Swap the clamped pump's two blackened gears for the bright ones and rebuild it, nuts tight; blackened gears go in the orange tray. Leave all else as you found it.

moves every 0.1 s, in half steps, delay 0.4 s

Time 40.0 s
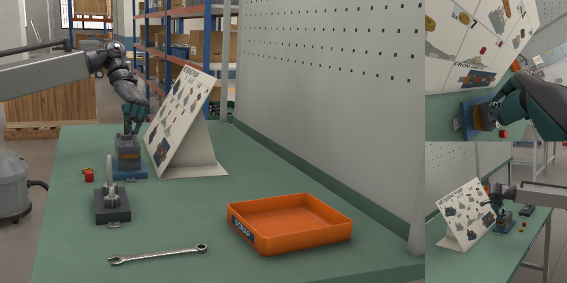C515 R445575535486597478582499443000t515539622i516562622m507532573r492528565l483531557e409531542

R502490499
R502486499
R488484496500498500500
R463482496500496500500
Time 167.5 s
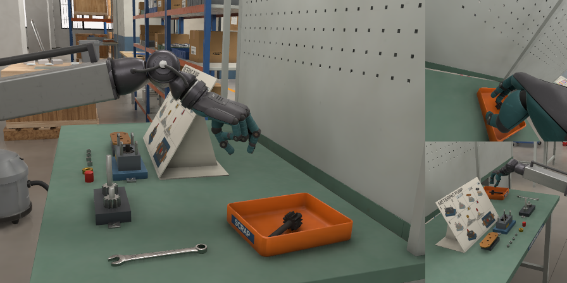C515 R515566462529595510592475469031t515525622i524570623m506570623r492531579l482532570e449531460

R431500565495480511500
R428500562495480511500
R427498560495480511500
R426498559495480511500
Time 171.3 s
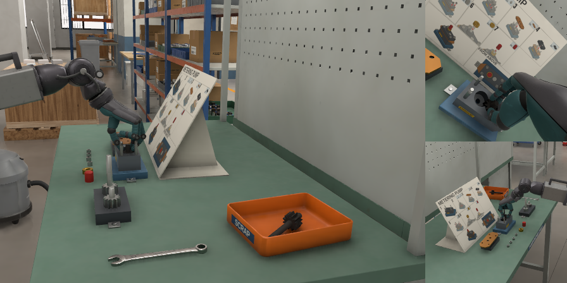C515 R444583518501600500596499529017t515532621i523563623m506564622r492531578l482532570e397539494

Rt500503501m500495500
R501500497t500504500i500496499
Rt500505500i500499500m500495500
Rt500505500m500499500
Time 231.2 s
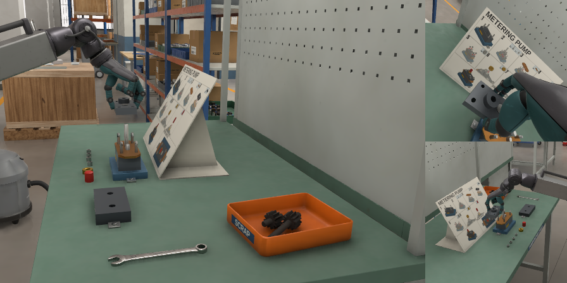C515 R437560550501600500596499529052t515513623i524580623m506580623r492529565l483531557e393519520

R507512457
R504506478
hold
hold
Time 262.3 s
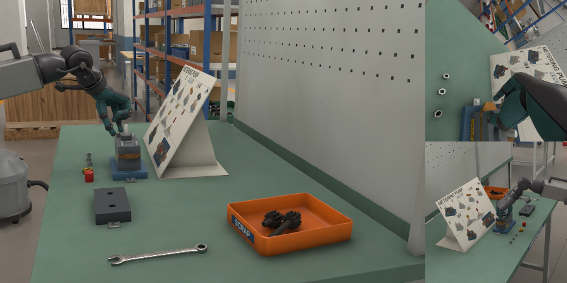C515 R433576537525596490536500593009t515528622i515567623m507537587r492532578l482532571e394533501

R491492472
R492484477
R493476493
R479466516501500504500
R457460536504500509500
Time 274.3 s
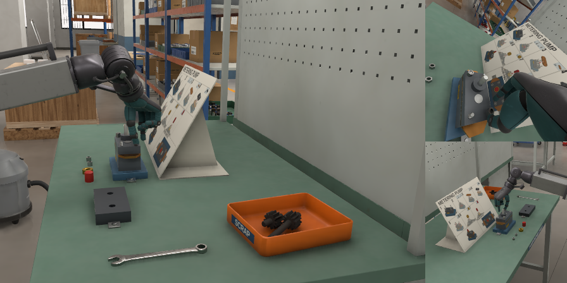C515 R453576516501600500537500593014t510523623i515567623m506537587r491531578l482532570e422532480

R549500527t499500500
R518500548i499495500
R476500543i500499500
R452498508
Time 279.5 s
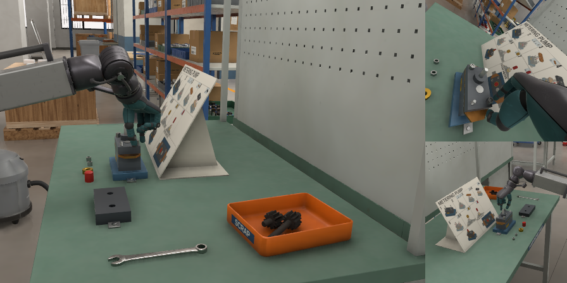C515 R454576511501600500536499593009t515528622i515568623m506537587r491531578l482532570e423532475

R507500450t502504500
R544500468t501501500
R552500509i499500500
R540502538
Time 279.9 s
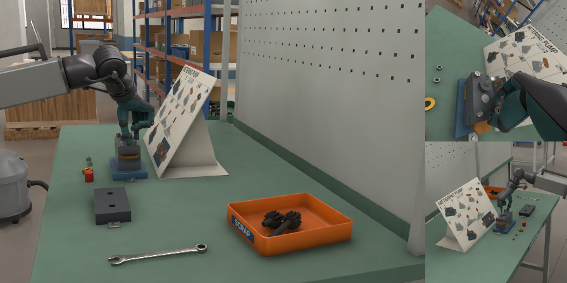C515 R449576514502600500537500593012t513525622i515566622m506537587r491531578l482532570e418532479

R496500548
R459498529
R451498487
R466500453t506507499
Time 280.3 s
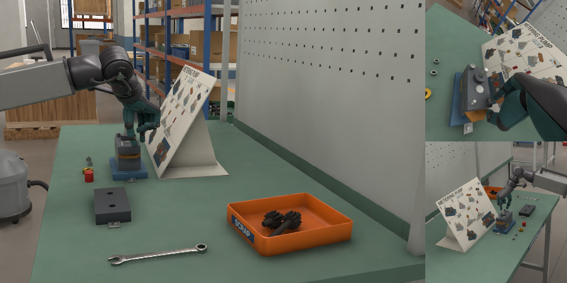C515 R454576511501600500536499593009t515528622i515568623m506537587r491531578l482532570e423532475

R508500447
R543500467t500501500
R553500511
R538500542i499493499
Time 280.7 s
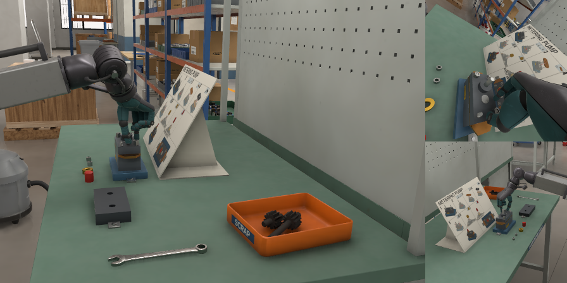C515 R448576513502600500537499593011t515527622i515567623m506537587r491531578l482532570e418532479

R494500549i500497500
R458500528i500499500
R451498484
R466498453t507507499i500501500
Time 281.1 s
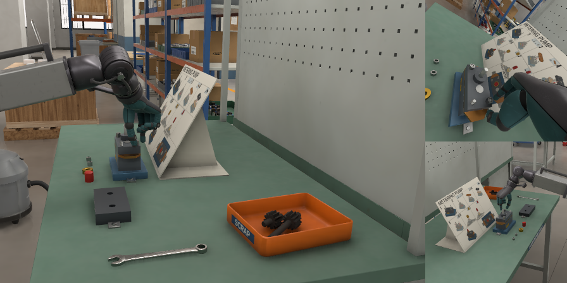C515 R453576510501600500536499593010t515528622i515569623m506537587r491531578l482532570e423532475

R508500447t502503499
R544500468
R553500511i499499500
R538502539i499494499
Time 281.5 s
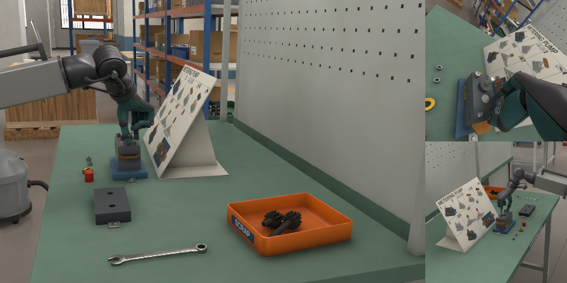C515 R449576515502600500537500593011t513526622i515567623m506537587r491531578l482532570e418532479

R494500549i500497500
R459498529i500499500
R450498486t503502500
R465500454t508507500
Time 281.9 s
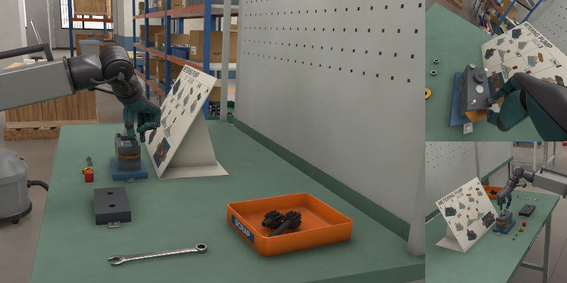C515 R454576511501600500536499593009t516529621i515568623m506537587r491531578l482532570e423532475

R509500448t503503500
R544500468t501501500
R552500509t499500500i499500500
R542502537
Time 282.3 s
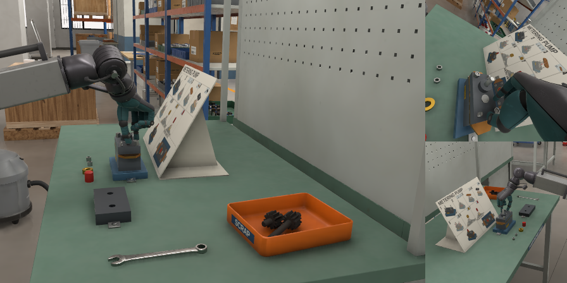C515 R449576514502600500537500593012t513525622i515567623m506537587r491531578l482532570e418532479

R496500548i499498500
R458498528
R450498486
R465500454t509506499
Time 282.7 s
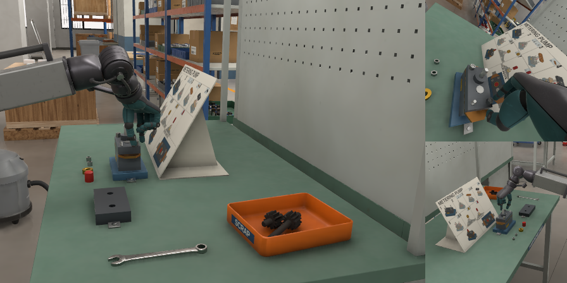C515 R454576511501600500536499593009t516528622i515568623m506537587r491531578l482532570e423532475

R508500447
R544500468t501501500
R552500509
R537500541
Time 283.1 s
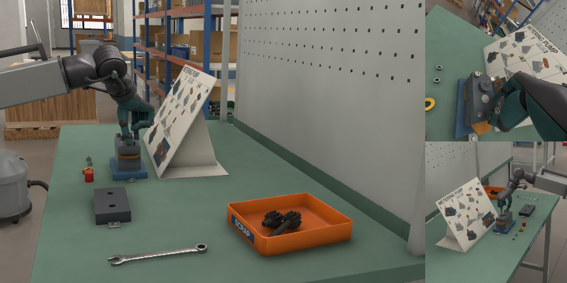C515 R449576515502600500537500593012t513526622i515567623m506537587r491531578l482532570e418532479

R494500549i500498500
R461500528
R451498484
R465498454t509507499
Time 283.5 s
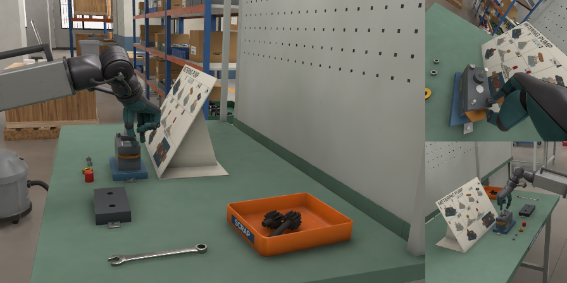C515 R454576511501600500536499593009t516528622i515568623m506537587r491531578l482532570e423532475

R506500448t503503499
R544500468t500501500
R552500509
R537500541t499499500
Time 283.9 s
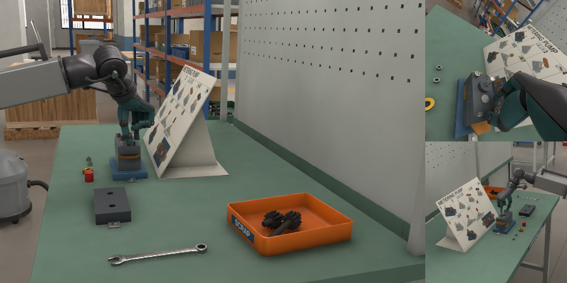C515 R448576513502600500537499593010t514527622i515567623m506537587r491531578l482532570e418532479

R494500549
R462500533
R464500514
R481498508t510508500
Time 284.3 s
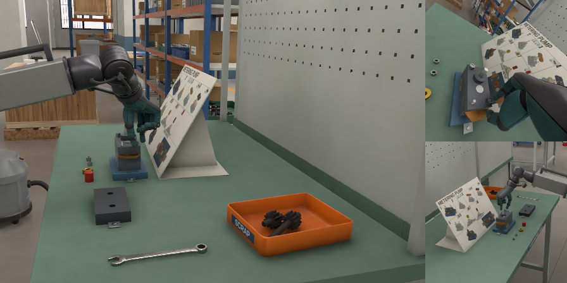C515 R454576511501600500536499593009t515528622i515568623m506537587r491531578l482532570e423532475

Rt505508499
Rt501503500
R501500494t499500500
R495498482
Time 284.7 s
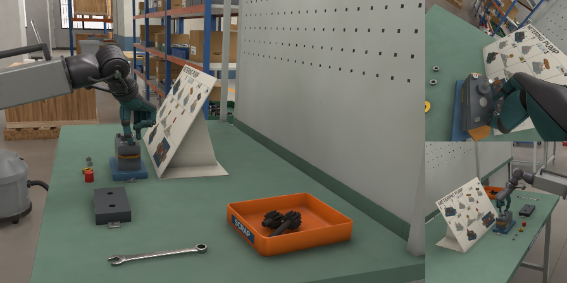C515 R450576517501600500537500593015t512522623i515567623m506537587r491531578l482532570e419532481

R491492472t499499500
R491472479500504500500
R491452497500512500500
R473442521500532500500
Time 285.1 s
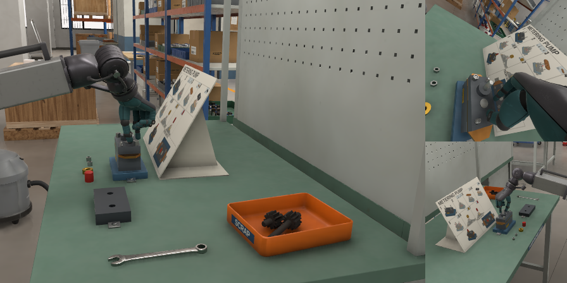C515 R449576517501600500537499593008t516529622i515567623m506537587r491531578l482532570e419532481

R449446543500552500500
R430466557500568500500
R418486562500578500500
R416496558500584500500
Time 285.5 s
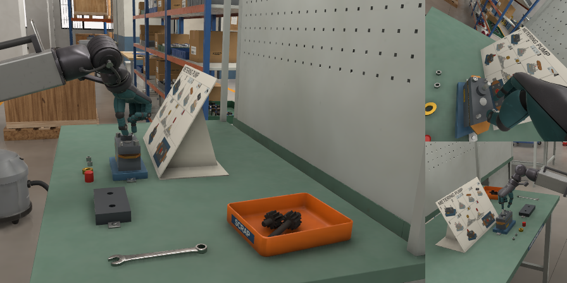C515 R446569514501600500543499590009t515528622i515567623m506537587r491531578l482532570e416528478

R417500555500586500500
R419506552500586500500
R423516547500586500500
R437546535500586500500
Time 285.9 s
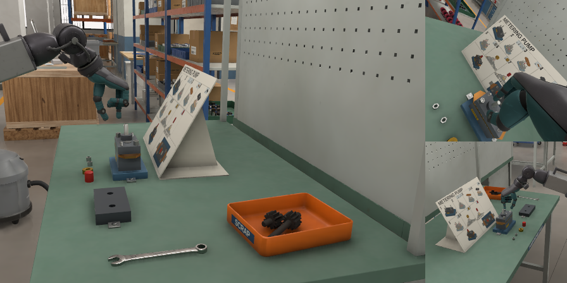C515 R433563525501600500577500563009t515528622i515567623m506537587r491531578l482532570e393522492

R453576524500584500500
R476598514499576503500
R493602504499564503500
R502586499499544503500
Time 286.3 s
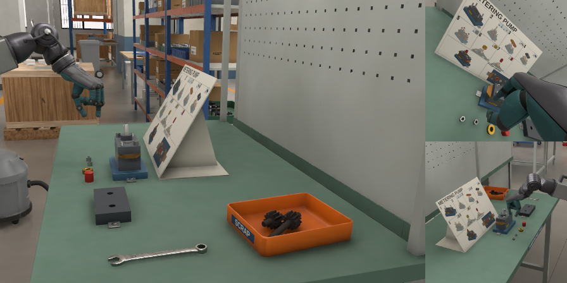C515 R414565537501600500600499498009t515528622i515567623m506537587r491531578l482532570e371523513

R501562497498524501500
R501530497498510501500
R502510499
hold
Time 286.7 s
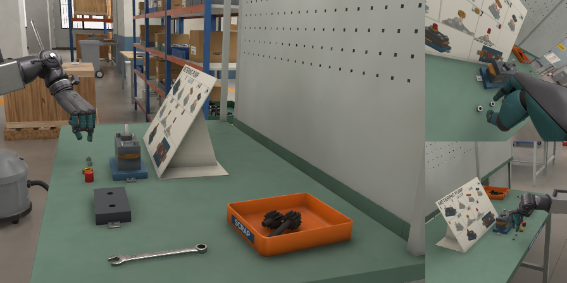C515 R409585540501600501586499448009t515528622i515567623m506537587r491531578l482532570e367538530

hold
hold
hold
hold
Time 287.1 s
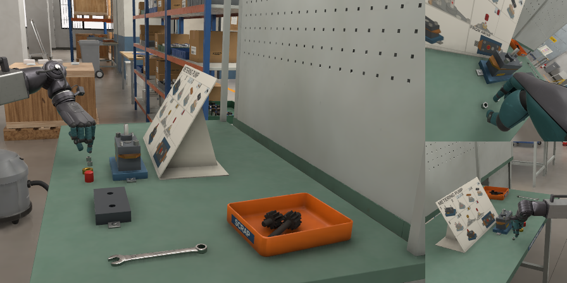C515 R409591540501600500582499442009t515528622i515567623m506537587r491531578l482532570e369545533

R503500498
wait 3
R509514503501500502500
R514528507
R513534506
R506528501
R502516499
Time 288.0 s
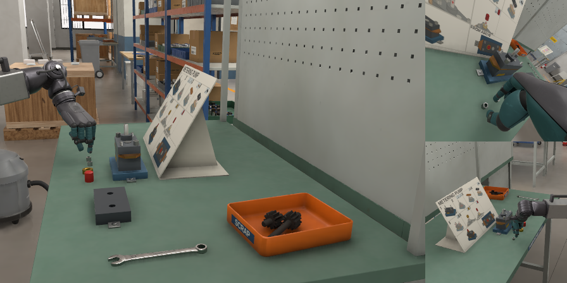C515 R409592540501600500582499442009t515528622i515567623m506537587r491531578l482532570e369545533

R501506497
hold
hold
Rt500502500i501498500
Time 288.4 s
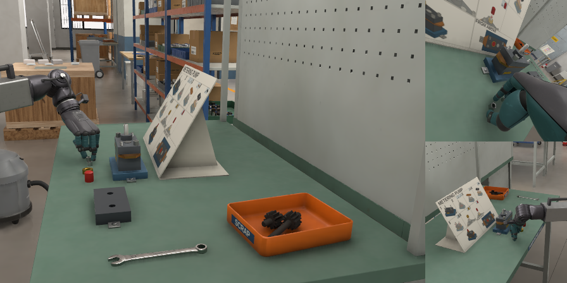C515 R411598541500600500582500442009t515528622i515567623m506537587r491531578l482532570e371550534

Rt500505500i501494499
hold
Rt500505500
Rt500505500i500501500
Ri500503501
Rt499504500i499503501
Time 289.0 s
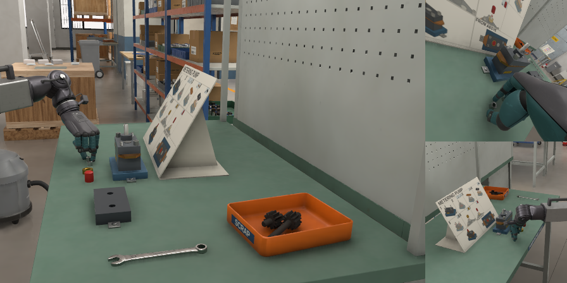C515 R411598541500600500582500442005t515530622i516563622m506537587r491531578l482532570e371551534

Rt499505500
Rt500505500i500498500
Rt500505499i501496499
Rt500506499i501495499
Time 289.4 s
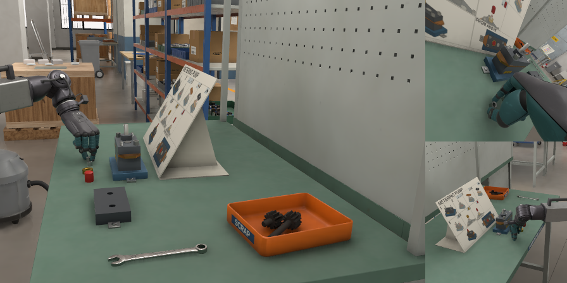C515 R411598541500600500582500442000t515535622i516563622m506537587r491531578l482532570e371551534

Rt500505498i500497499
Rt501509496i501493499m501498497r500499497l501500498
Rt502513494i502489497m501498496r500499496l502499496
Ri502488497m501498496r500499496
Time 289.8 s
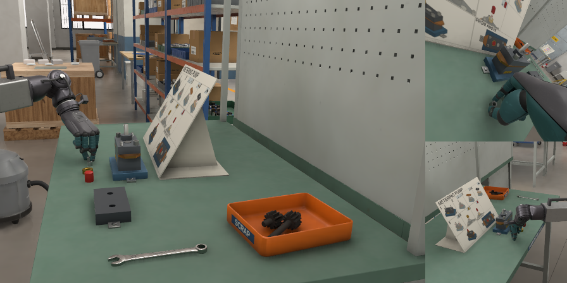C515 R411598541500600500582500442000t515537623i516563622m506537587r491531578l482532570e371550534

Rt501511496m500498496r500499496l502499496
Rm500498496r500499496l501499496
Rm500498496r500499496
Rm500498496r500499496l501499496
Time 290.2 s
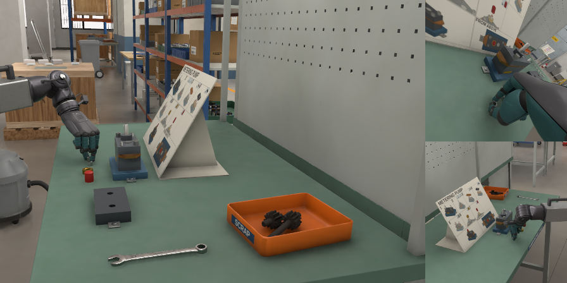C515 R411598541500600500582500442000t515539621i516562622m506536585r492531576l482532567e371551534

R502496499m500499496r500499496l501500496
R502478499m500499496r500499496
R502454499m500499496r500499496
R503426498m500499496r500499496l500501498
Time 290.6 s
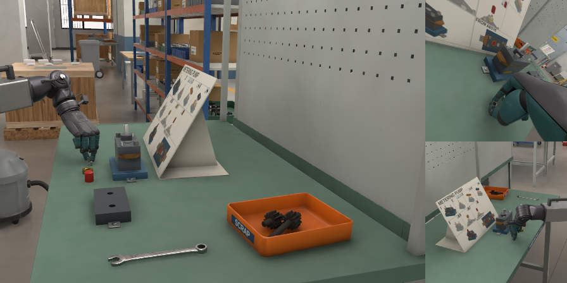C515 R411598541500600500582500442000t515539622i516562622m506534582r492530572l483530563e371551534

R503406498m500499496r500500496
R505396497m500499496
R511394491m501499496r500500497l500500499
R534412472t502511496m501499496r500500497
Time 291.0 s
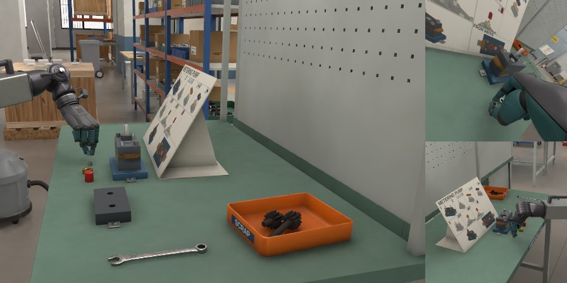C515 R411594541500600500582500442000t515539622i516562622m506533578r492529568l484530559e371547534

R557434452
R572462435m500500497r500501498
R578486426
R581498420
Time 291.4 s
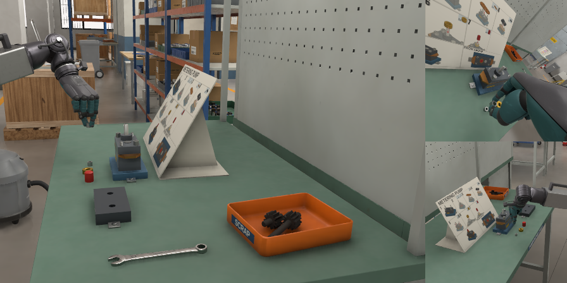C515 R412570540500600500582500442000t515539622i516562622m507532573r492528565l483531557e372529534

R577504417
R569520420
R559536430
R537542454
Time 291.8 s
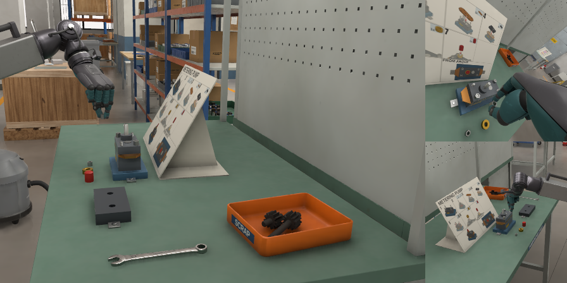C515 R425563528500600500582500442000t515539622i516562622m507532570r492529564l483531556e384521524

R516540480
R502526496
R501510497
hold
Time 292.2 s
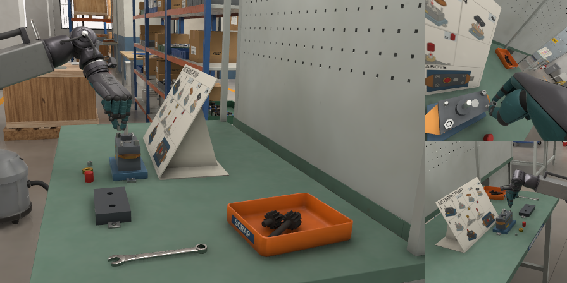C515 R441568511500600500582501442000t515539622i516562622m507532570r492529564l483531556e396524510

hold
hold
R499504498
R499508498
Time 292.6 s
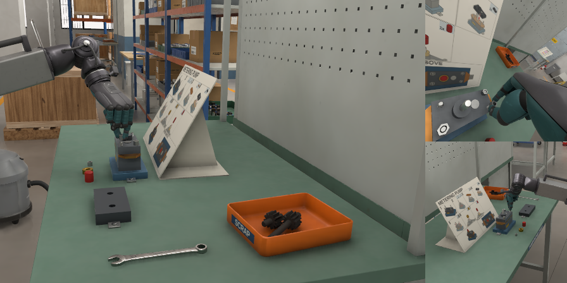C515 R442573510500600500582500442000t515539622i516562622m507532570r492529564l483531556e397529508

R501508497
R501508497
R501508497
R502506499
R502504499
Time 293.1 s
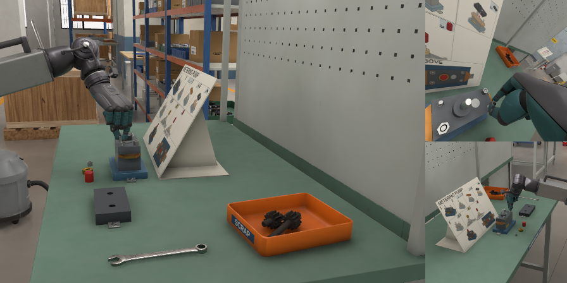C515 R441574510500600500582500442000t515539622i516562622m507532570r492529564l483531556e397530508

hold
R501502497
hold
hold
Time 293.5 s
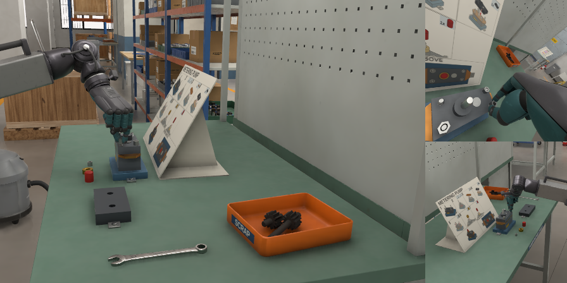C515 R441575510500600500582500442000t516539622i516562622m507532570r492529564l483531556e397531508

R503502498t501508497i501491498
Rt500503499i500497499r500500499
Rt500499500i500501500r500500499
R501502497r499500500
Ri500501500r499500500
Rt500499500i500501500r500501500
Rt500498499i500503500r501500500
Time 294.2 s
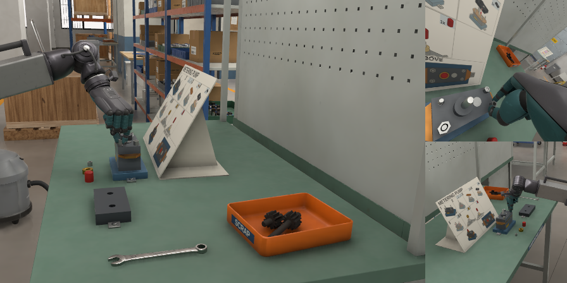C515 R441576510500600500582500442000t516538622i516562622m507532570r492529564l483531556e397532508

Rt500497499
Rt500498500m500500501l500500501
Rt500495501i500503501m500500503r499499505l500500502
R501500502t500494501i499503501m499502511r499501510l500500508
R499502517m499502508l500500509
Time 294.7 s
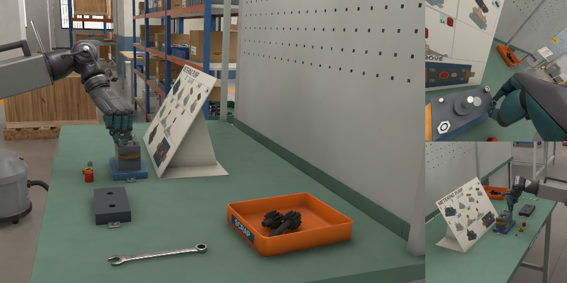C515 R441576510500600500582500442000t516536622i516565622m507532570r493529564l483531556e397532508

R496502529i499500500m499501509r499502508l500501509
R482502502t500498500m500501506r499502505l499502507
R475502466i500498500m500501505
R502500446500500500500m500501503
R537498454i499493500m500501502
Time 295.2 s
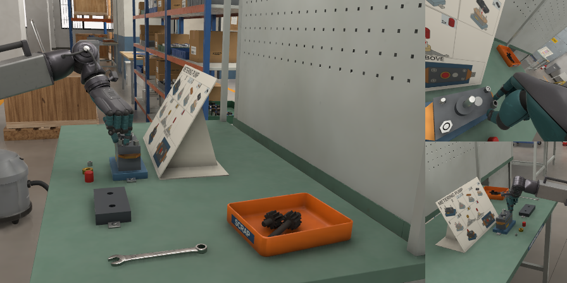C515 R441576510500600500582500442006t515531622i516569623m507533576r492529571l483531561e396532509

R552500494m500501502l500500501
R541500533i500499500
R502500549m500501502
R464500540t508508499
